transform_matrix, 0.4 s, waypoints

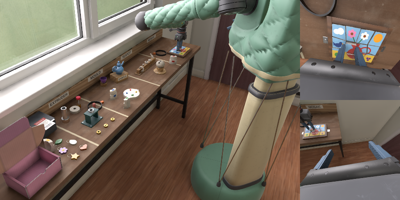R 658 -284 233, 74 34 -59, 56 -79 25, 110. L 753 106 47, 0 1 -100, 58 -82 -1, 28. Base. Camera -1008 1115 927, 75 -33 -57, -38 -93 4
right matrix: 0.380 0.561 0.735 0.658 0.509 -0.790 0.340 -0.284 0.772 0.245 -0.586 0.233; gripper: 0.110
left matrix: 0.816 0.577 0.000 0.753 0.577 -0.816 0.012 0.106 0.007 -0.010 -1.000 0.047; gripper: 0.028
base: 0.000 0.000 0.000

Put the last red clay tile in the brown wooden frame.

right matrix: 0.379 0.561 0.736 0.659 0.510 -0.790 0.340 -0.284 0.772 0.246 -0.586 0.233
left matrix: 0.822 0.569 0.005 0.753 0.569 -0.822 0.010 0.106 0.010 -0.005 -1.000 0.039; gripper: 0.023
base: 0.000 -0.001 0.000
